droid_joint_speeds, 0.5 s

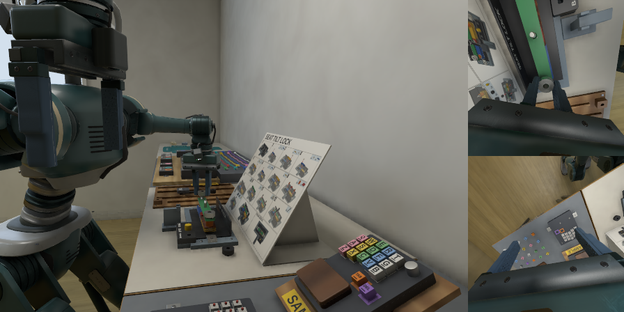R joints 10 121 3 102 123 -96 12, 334 -447 297, 0 0 -100, 0 100 0, 110. L joints 82 49 -83 130 86 -94 162, 336 157 84, 1 0 -100, -99 15 -1, 27. Torso joints 344. Base. Camera 518 -736 332, -9 99 -15, 100 9 1

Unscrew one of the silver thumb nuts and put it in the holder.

[0.00, -0.01, -0.01, 0.02, -0.01, 0.02, 0.01, 0.00, -0.02, 0.31, 0.10, 0.09, 0.08, -0.05, -1.37, 1.00, 0.008, 0.000, 0.000, 0.000]
